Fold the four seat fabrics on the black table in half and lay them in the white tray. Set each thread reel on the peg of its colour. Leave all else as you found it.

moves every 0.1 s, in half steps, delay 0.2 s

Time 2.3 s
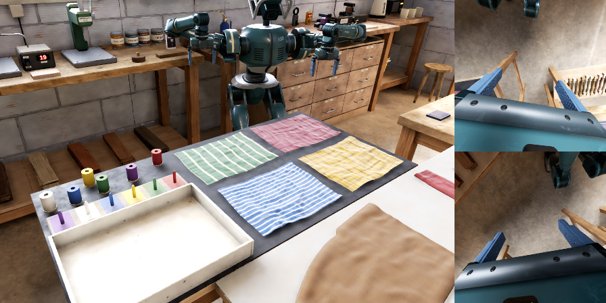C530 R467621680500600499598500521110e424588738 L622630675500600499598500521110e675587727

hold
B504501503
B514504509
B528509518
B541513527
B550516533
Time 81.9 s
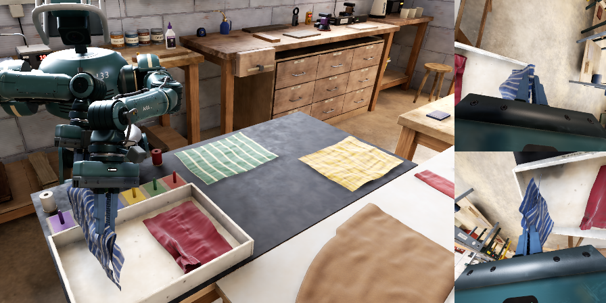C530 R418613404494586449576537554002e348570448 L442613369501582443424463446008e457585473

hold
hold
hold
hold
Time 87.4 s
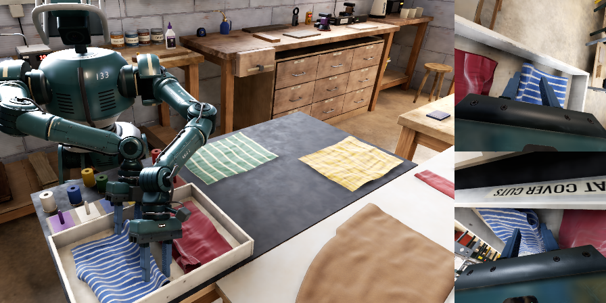C530 R435657414495586449575537555040e365593451 L461657380504581441425463445040e480608484

R520488517 L521488516
R517478514 L516478516
R509462514 L509460514
R498446510500500500516 L498444510500500500516
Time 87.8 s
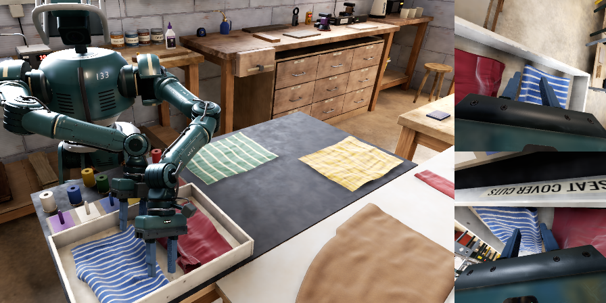C530 R438656416495586449575537555040e368593453 L464655382504580441425463446040e484607487

R486426502 L484428503e502460499
R475418495 L473418496
R471430493 L471430493
R475446492 L475446492
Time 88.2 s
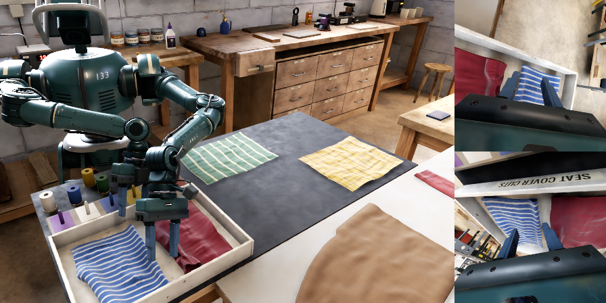C530 R438644418496586449575537555053e367586453 L464644384504580440425463446050e486601488

R477456491 L478454492
R480460491 L481458493
R488474495 L486474493
L496492498
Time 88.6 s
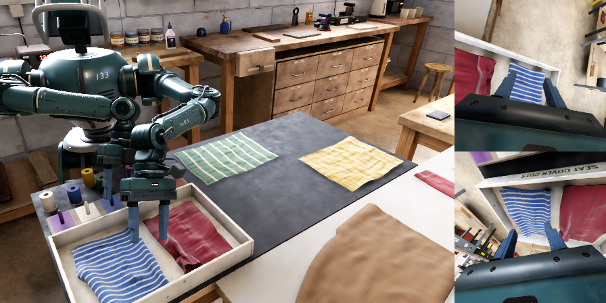C530 R433630417496586449575536555056e361579451 L458630383504580441425463445056e483595485

hold
hold
R507522502508502491494 L508524501509500490494
R515546503516502479488 L515548503519500479488
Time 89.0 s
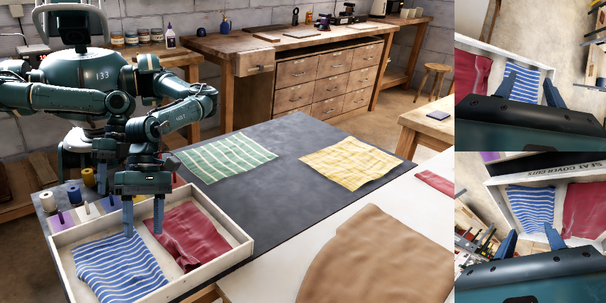C530 R431627416496586449575537555056e359577450 L456627382504580441425463446056e481594484

R518556503521500475500 L515558503521502475500
R518554503522500474493 L517554504521502475493
R519552505519502473500 L518552503521500475500
R517552504518502475500 L518552503519500476500
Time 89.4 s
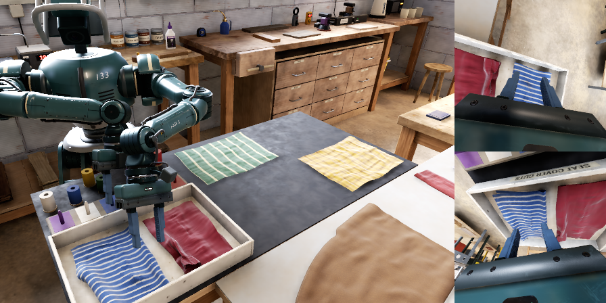C530 R434635416506590458579521557044e356582447 L459635383514585450421479443044e477595481

R511552501511500485500 L513552503511500485500
R507552499 L506550501503500495500
R504554499 L504552499e496520498
R503552497 L504550499e497518500
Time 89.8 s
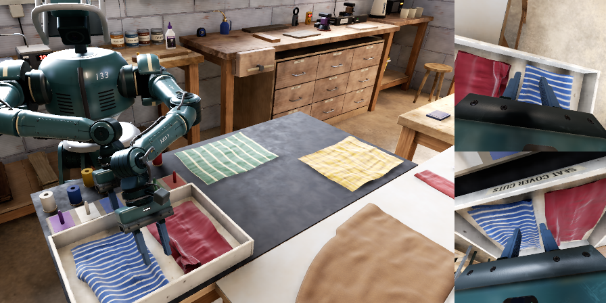C530 R437647417521593469581501558038e352591444 L462647383527588461419499442038e469598477

R502544499 L502540499e497518500
R503532500502500499500 L502530499e497514500
R502516499 L500518500
hold
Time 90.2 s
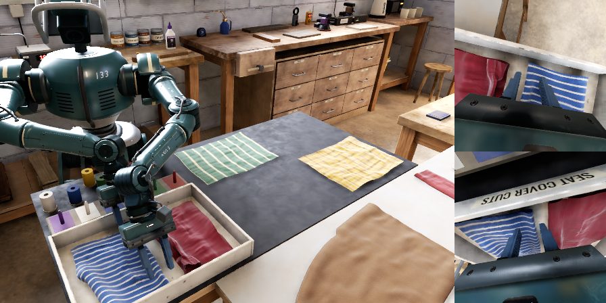C530 R438658417521593469581501558038e353597444 L463657383528588461419500442038e469602476

hold
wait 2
R500502500 L502500499
L502502499
R500504500 L500504497
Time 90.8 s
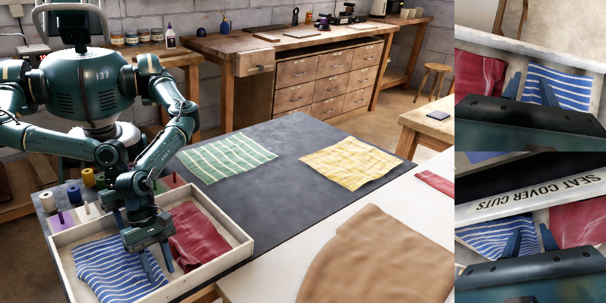C530 R438660417521593470581500558038e353598444 L463659383528588461419500442038e468603476

L500504497
R502504499 L502504499
L502504499
L503504497
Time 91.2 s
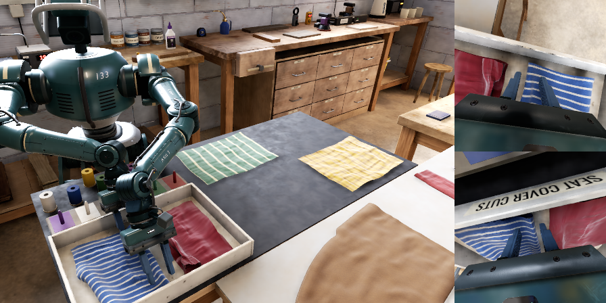C530 R438660417521593470581500558038e353599444 L463660383527588461419500442038e468604476

R500502500 L502504499
R502504499 L502506499
R500504497
R500504497 L502506499
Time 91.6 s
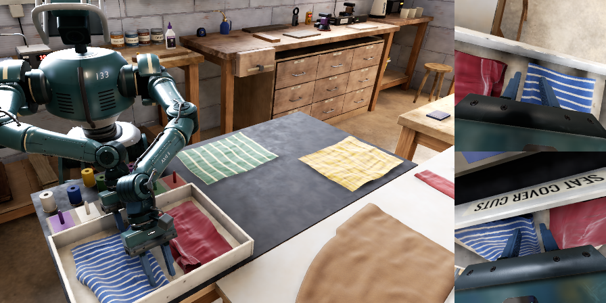C530 R438661416521593470581500558038e354599444 L463661382527588461419500442038e467604476

hold
hold
R502504499500500500492 L502506499502500499492
hold
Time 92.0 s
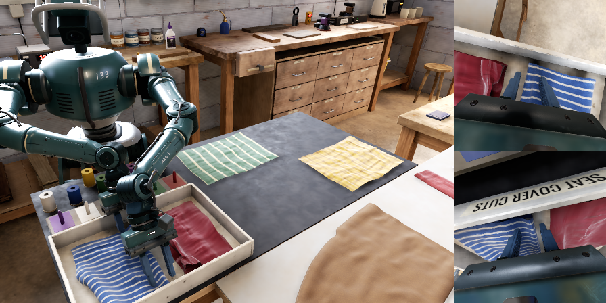C530 R438661416521593470581500558038e354599444 L464661382527588461419499442038e467604476

hold
hold
R500504500500500500492 L504506502500498500493
hold
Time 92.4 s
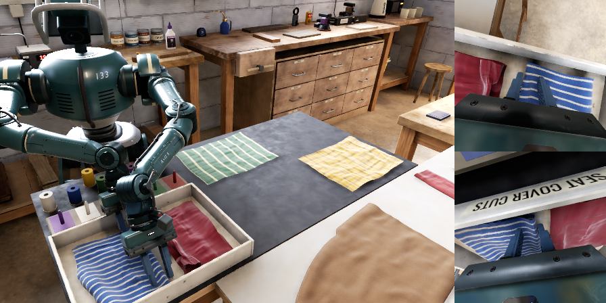C530 R438661416521593470581501558030e354599444 L463661382528588461419500442030e467604475

L501508502502500499497
hold
R501504502502500499490 L501508502503500500491
R503504500502500499490
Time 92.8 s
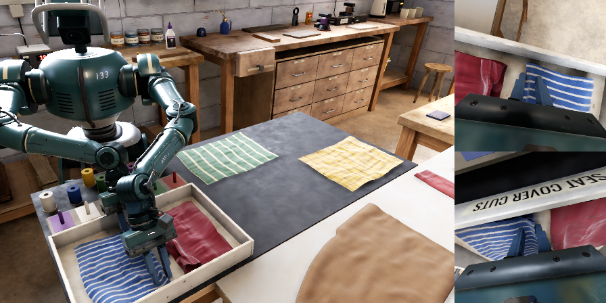C530 R438661416521593469581501558023e354599444 L464661382528588461419500441021e467604476

L502508499
R501506502 L502508499500500500503
R500506500500500500495 L500506500500500500495
hold
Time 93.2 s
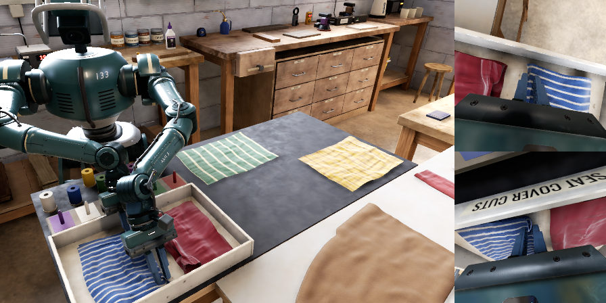C530 R438661416521593469581500558013e354599444 L464661382528588461419500441014e466604475

L500508500
R501506502503500500503
R501506502503500500495
L501510502
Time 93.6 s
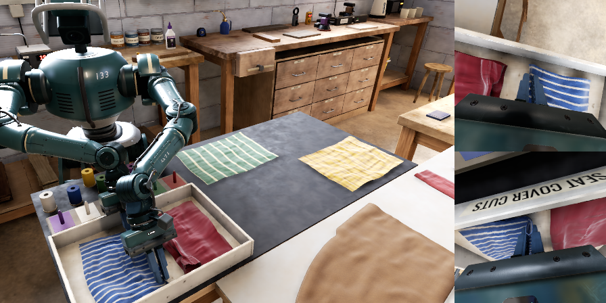C530 R438661416522593469581501558006e354599444 L464660382528588461419500441007e467604475

L501508502
hold
hold
hold
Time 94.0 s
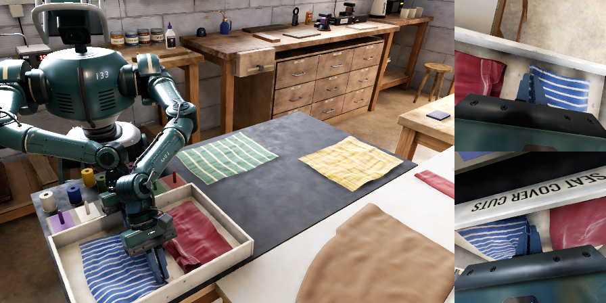C530 R439661416522593469581500558002e354599444 L463660382528588461419499441007e467604476

hold
hold
hold
hold
hold
hold
L501508502
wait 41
L501506502
R499504498 L503504503
R499502498 L504504502
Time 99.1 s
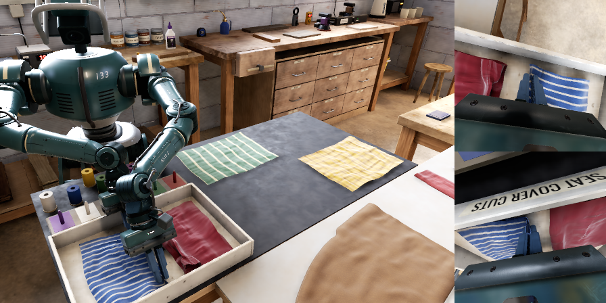C530 R439661416522593469581500558002e354599444 L463660382528588461419499441007e467604476

R500500500 L503502500
R500500500501498502500 L503500500502500499500
R500496500 L501498502
R496484498497500505500 L499486498498500504495
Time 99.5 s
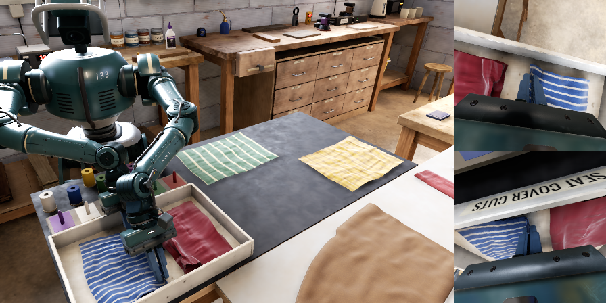C530 R439661416521593470581500558002e354599444 L463660382528588461419500441006e467604476

R493472495494500508500 L496472495494500508500
R495466497492500509500 L495466494492500509500
R493464495491500510500 L492466494492498512500
R489464493492500512500 L491464492492498512500
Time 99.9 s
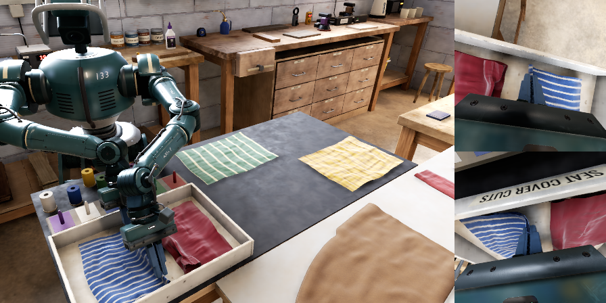C530 R438657415518593467581505559002e355597445 L463656382525588459419495442003e469603476

R487462490493500511500 L487462490492500509500
R485462489493500511500 L484460487492500509500
R483462488492500512500 L484460487492500509500
R481460487491500510500 L483462486491500510500
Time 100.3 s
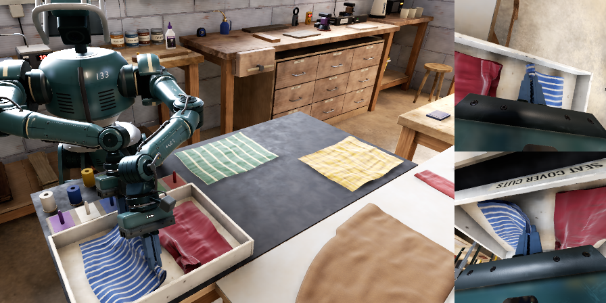C530 R435649413510592462580515558002e356591446 L460648380518587454420485442003e471600478

R479460484492500509500 L479462484491500510500
R475460482493500511500 L477460482492500509500
R476462484492500512500 L476462481492500509500
R475464482492500512500 L473464481492500512500
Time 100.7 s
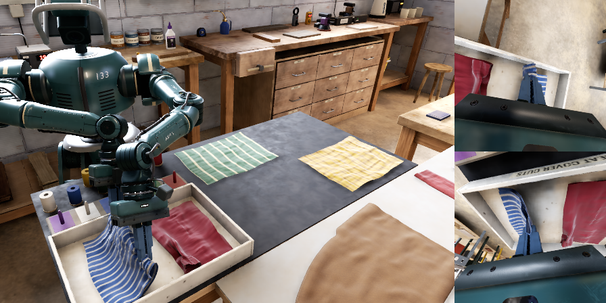C530 R431640410503590456578525557002e356585446 L456639377511585448422475443003e471598477

R472466479490500513500 L472466479490500513500
R471466477490500513500 L471466477490500513500
R471466477490500513500 L469468479489500512500
R469472479490500513500 L471472477489498512500
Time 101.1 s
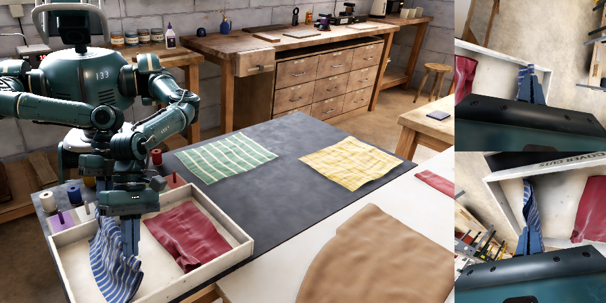C530 R425632406495586450575536555002e355580447 L450631372504582443424465445003e468596476

R469476479490500513500 L471476477490498513500
R469478479490500513500 L468478477490500513500
R469478479492500512500 L471478477491500510500
R472484479491500510500 L472484479491500510500
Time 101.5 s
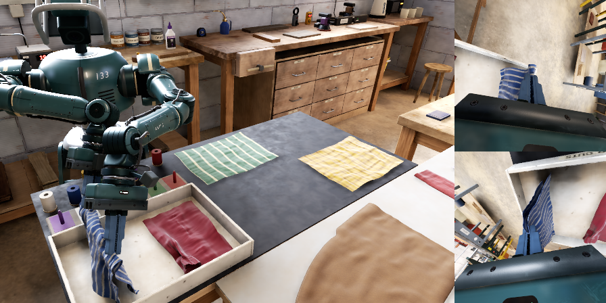C530 R419626401487582444571547552002e353576447 L444625368496577437429454447003e465595474

R472490479491500510500 L472488479491500510500
R472490479492500512500 L472494479491500510500
R473490481493500511500 L473494481492500509500
R476496484492500509500 L476496484492498509500
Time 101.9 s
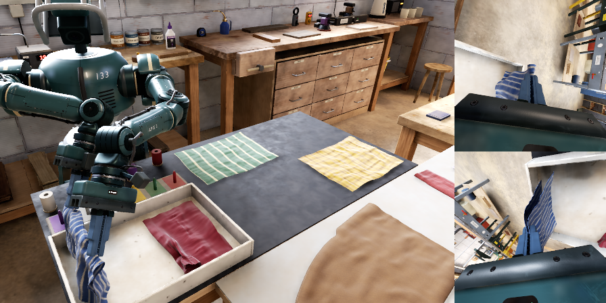C530 R412623397481576438567556549002e351574447 L437622363490572432433444451003e460595473

R480502485492500509500 L480500485494498508500
R483504488494500508500 L483504486494500508500
R483504488494500508500 L483504488494500508500
R489502493497500505500e497502500 L489502493e497498500
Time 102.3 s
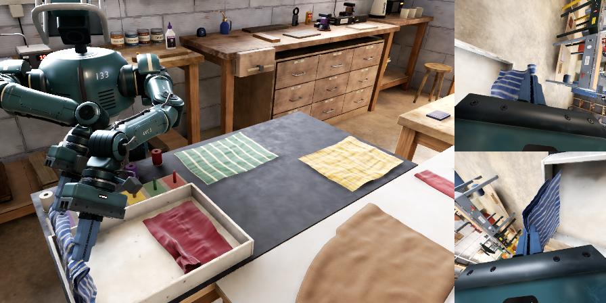C530 R407622393475571434563563545002e349573447 L432621359486568428437438454003e457596471

L497500497498500501500
R500498500
hold
hold
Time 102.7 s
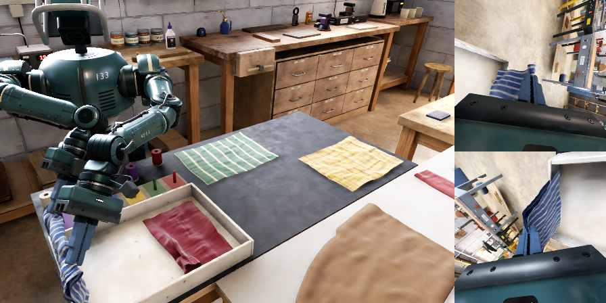C530 R405622392473569433561566544002e349573447 L430621358484565426439435455003e456596471

hold
hold
hold
hold
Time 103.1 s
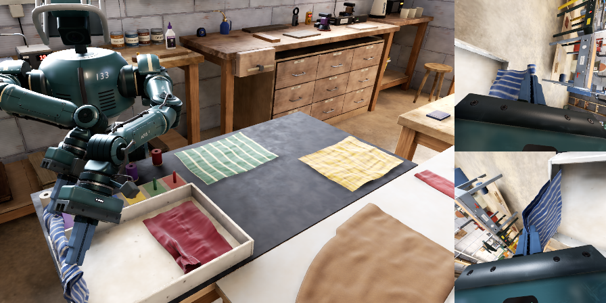C530 R406622392473569433561566544002e349573447 L430621358484565426439435455003e456596471

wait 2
R504508502502500499500 L504508502
R511516504502500496500 L508516506502500499500
R514518507503500495500 L512518508503500497500
R513514510 L513514510503500495500
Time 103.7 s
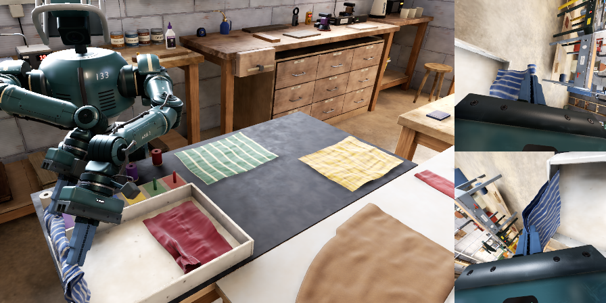C530 R406623392474570433561565545002e349573447 L431623358484566426439435455003e456596471

R515512511503500497500 L515512511503500495500
R516512513503500495500 L516512510503500495500
R519512513503500495500 L517512512503500495500
R520512515505500493500 L519512513503500495500
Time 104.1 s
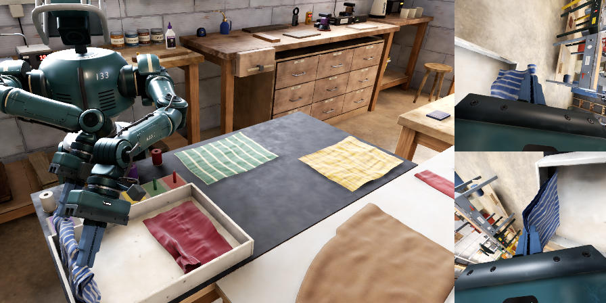C530 R409626394476572435563562546002e350575447 L434626361486568428437438454003e460598472

R521512516505500493500 L521514516506500495500
R520514515505500493500 L521514516506500495500
R521514516503500495500 L523514515503500495500
R523514518503500495500 L523514515503500495500
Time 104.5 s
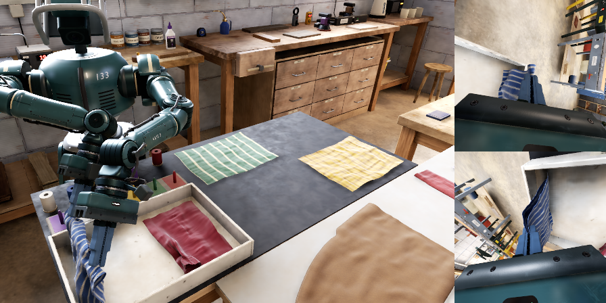C530 R414629397480575438566557548002e352577447 L438629364489571430434442452003e463598474

R523516518503500495500 L524516516503500495500
R523518518505500496500 L523516518505500493500
R524518516505500496500 L523520518505500493500
R524520516505500493500 L524522516503500495500
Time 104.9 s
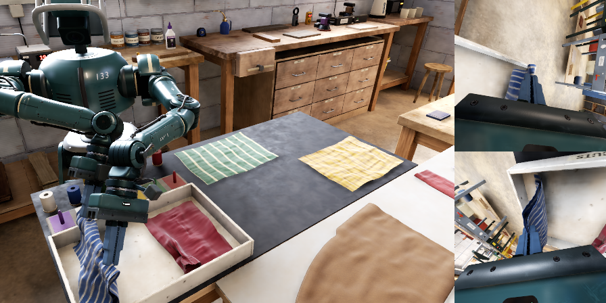C530 R419633401483578440569553549002e355579448 L443632367492573432432447450003e468600476

R521522516505500493500 L524524516505500496500
R523524518503498495500 L521522516505500496500
R521524516503498495500 L520522515503500495500
R520524515503500495500 L522526513503500495500
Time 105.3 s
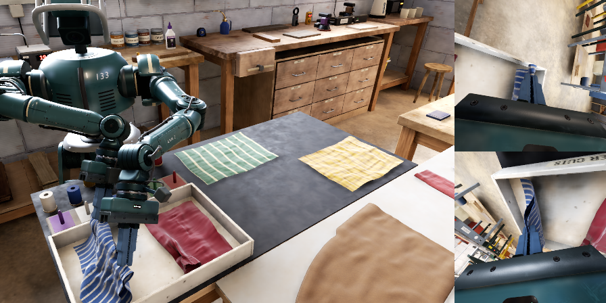C530 R424637404486581442571549551002e358582448 L449637371495576435430451448003e473601478

R520526515505500493500 L520526515503500495500e515502508
R521526516503500495500 L520526515503500495500
R517526514503500495500 L519524513503500495500
R516528513505500496500 L516528513505500496500
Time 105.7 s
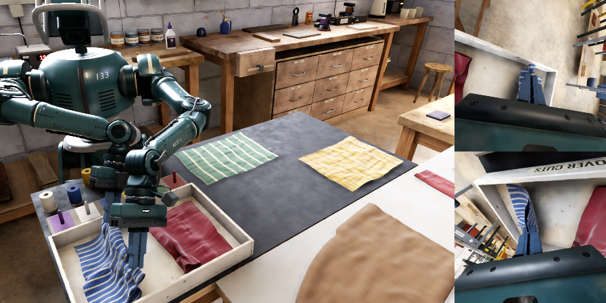C530 R428643408490583444572544553002e360585449 L453642374499577437428455447003e476603480

R517528512505500496500 L517528512505500496500
R519528513503500495500 L519528513503500495500
R520532515502500496500 L520534515502500496500
R521536516502500496500 L520538515502500496500
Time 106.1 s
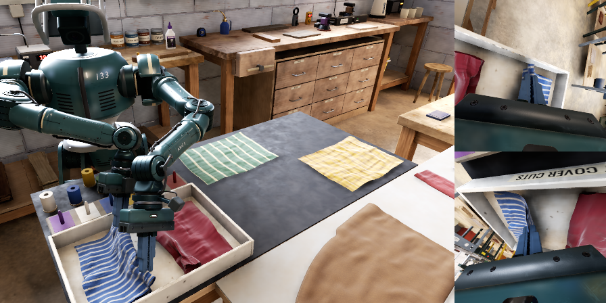C530 R432649411493584447574540554002e363588450 L457648377501579439426459446003e478604482

R520534515503500497500 L522534513503500497500
R515526511503500497500 L515528511503500497500
R508516509 L508516506
hold
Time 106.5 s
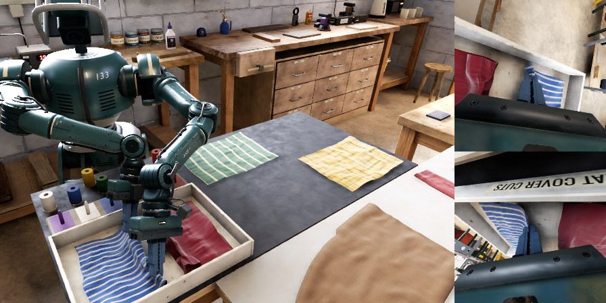C530 R436656414495585448575538555002e367593451 L461656380503580440425462445003e481607484

R500500500
hold
hold
R504500505502500499500 L505500503
R509502508502502496500 L509500508502502499500
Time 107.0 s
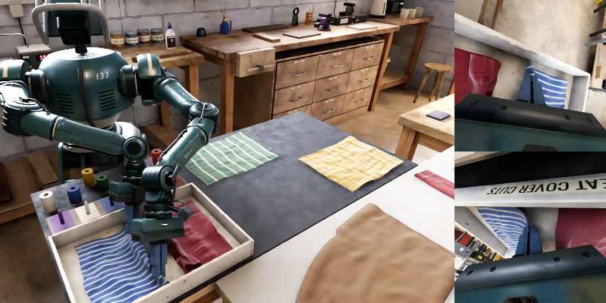C530 R437658414495586449575537555002e367594452 L462657381504580441425463445003e482608485

R512502508 L512500508502502496500
R511500507503500497500 L511500507502500496500
R509500508503500497500 L511500507503500497500
R509500508 L511500507
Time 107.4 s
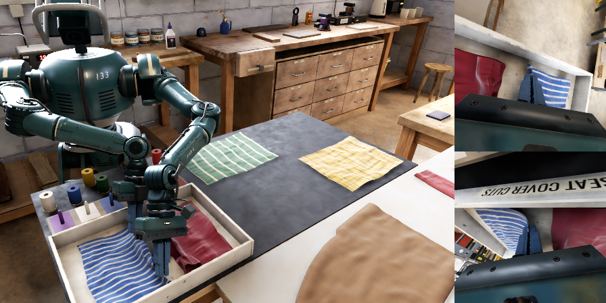C530 R439658416497586449576535555002e368595452 L464657382505581441424465446003e483608486

R509500508500500497500 L511500507502500499500
R508500506 L508500506500500497500
R504500502502500499500 L504500502500500497500
R501500502
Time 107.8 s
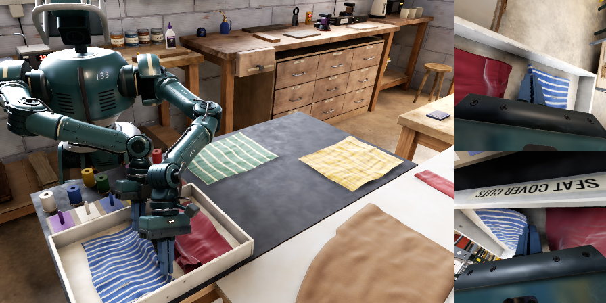C530 R441658417498587450577533555002e369595453 L466657384506582443423467445003e484608487

L500500500
hold
R500500500
R500500500500500500510 L500500500500500500510
R500500500500500500506 L500500500500500500506
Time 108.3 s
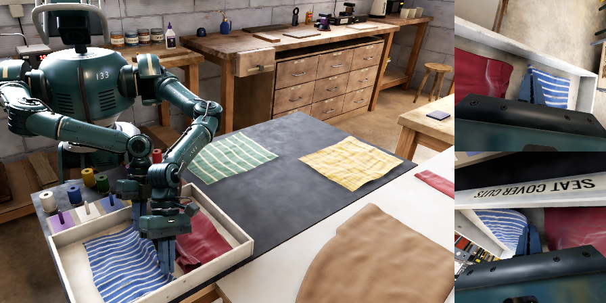C530 R441658418499587451577532555002e370595453 L466657384506582443423467445003e484607487

R500500500500500500510 L500500500501500502512
hold
R500500500500500500513 L499500498500500500511
R500498500
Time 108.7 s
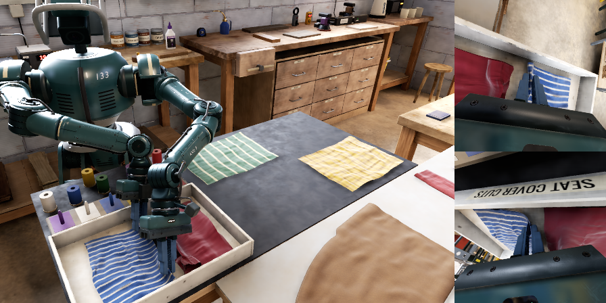C530 R441658418498587451577532555009e370595453 L466657384506582443423467445011e484607487

R500498500500500500508 L500498500500500500508
R500498500
R501496502 L501496502
R505492506 L505494506
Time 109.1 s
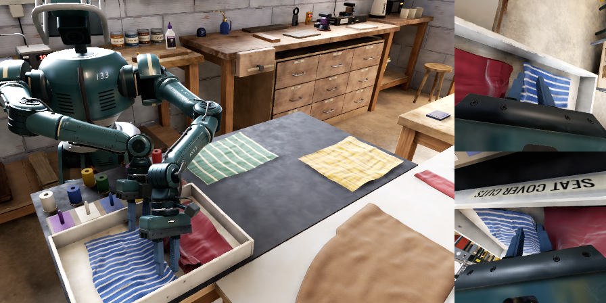C530 R442658418499587451577532555030e370595453 L466657384506582443423467445030e484607487

R509488511 L510488509
R509480511 L509478511
R508470509 L505468509502500499500
R499456506503498497500 L498458507503500497500e502472496
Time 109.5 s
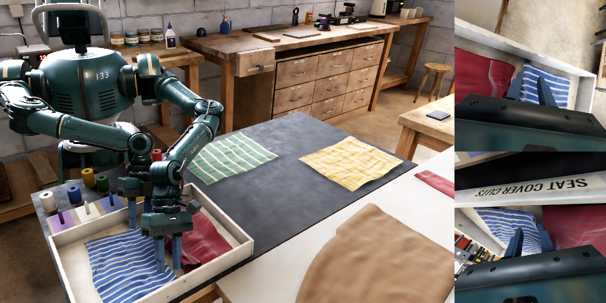C530 R442656419498587451577533555030e370594454 L467655385506582443423467445030e486607488

R488446502505500493526 L490446503505500493526e494466492
R476428496508500488500e451462473 L478428495510500487500e475456476
R468416493513500481500 L467416491513500481500e455446465
R463412489516500479500 L464412491516500479500e442442462
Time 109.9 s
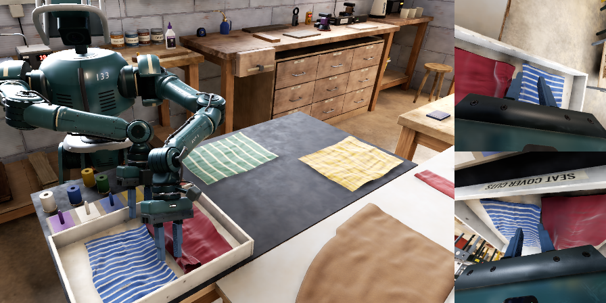C530 R442647420501588452577530556030e368589453 L467646387508583445423470444035e486601488

R465414490515500480500 L467414491515500480500
R481448495509500490500 L479446497508500488500
R494484499
R502502499500500500500
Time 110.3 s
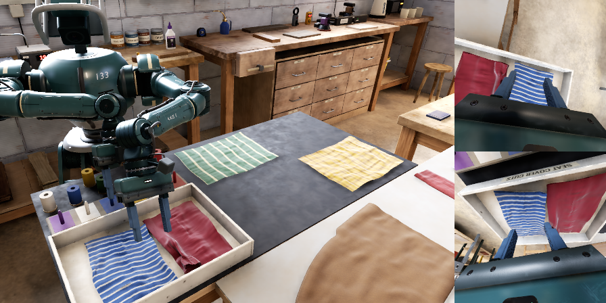C530 R435628418514591462580512558056e353581446 L460628385520586454419488442056e475589480

R500502500 L502502499
hold
hold
B499502500
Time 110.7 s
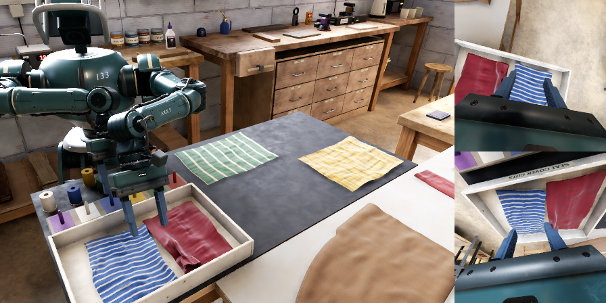C530 R434626418516592463580510559056e351580446 L459625385522586455419490442056e473588479

B497505500
B495509501
B493513501
B491517501
